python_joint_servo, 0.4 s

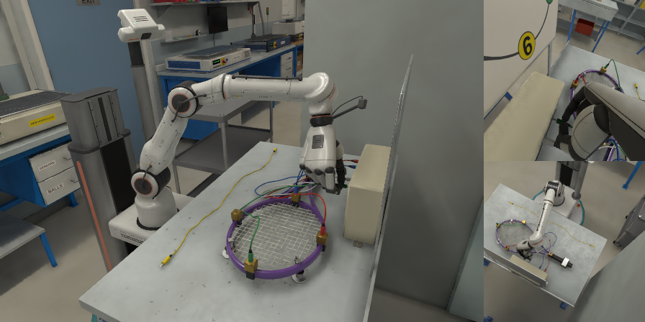R joints -15 25 67 -53 98 87, 729 95 118, 30 29 -91, -4 -95 -31, 0, tips 25 52 155, 26 78 157, 9 64 89, -14 61 79, -31 59 72. Torso joints 288. Base. Camera 870 -755 619, -43 79 -44, 89 46 -5
arm.servo_j([-0.255, 0.430, 1.166, -0.921, 1.707, 1.519])
arm.gripper.move(0.000)
arm.move_thumb(0.025, 0.052, 0.155)
arm.move_index(0.026, 0.078, 0.157)
arm.move_middle(0.009, 0.064, 0.089)
arm.move_ring(-0.014, 0.061, 0.079)
arm.move_little(-0.031, 0.059, 0.072)
torso.move(0.288)
base.move(0.000, 0.000, 0.000)

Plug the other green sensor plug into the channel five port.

arm.servo_j([-0.253, 0.443, 1.148, -0.922, 1.711, 1.513])
arm.move_thumb(0.025, 0.058, 0.152)
arm.move_index(0.027, 0.073, 0.154)
arm.move_ring(-0.015, 0.062, 0.079)
arm.move_little(-0.030, 0.058, 0.073)
